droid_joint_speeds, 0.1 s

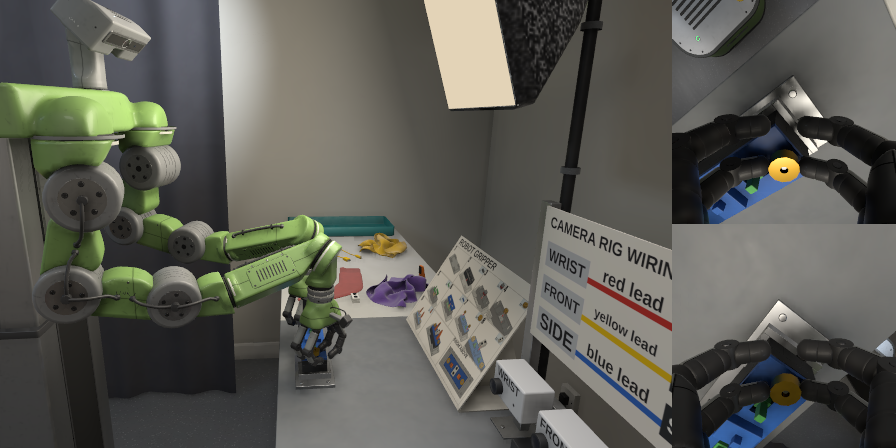R joints -16 -14 77 43 51 -135 -153, 494 -82 57, 0 0 -100, -78 -63 0, 18, tips 19 -17 130, 18 17 131, -18 20 131, -18 -20 130. L joints -15 -24 88 41 47 -131 -67, 472 91 57, 1 0 -100, 64 77 0, 19, tips 18 17 130, 18 -18 131, -18 -19 131, -18 20 131. Torso joints 699. Base. Camera 406 -982 604, 13 96 -25, 99 -13 2

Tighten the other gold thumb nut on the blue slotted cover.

[0.02, -0.16, 0.27, -0.19, -0.07, 0.13, 1.16, 0.87, 0.000, 0.008, -0.010, 0.000, -0.036, -0.020, 0.000, -0.054, -0.019, 0.000, 0.024, -0.015, 0.03, 0.12, -0.22, 0.19, 0.09, -0.15, -1.20, 0.92, 0.000, -0.043, -0.016, 0.000, 0.064, -0.031, 0.000, 0.066, -0.030, 0.000, -0.068, -0.029, 0.000, 0.000, 0.000, 0.00]
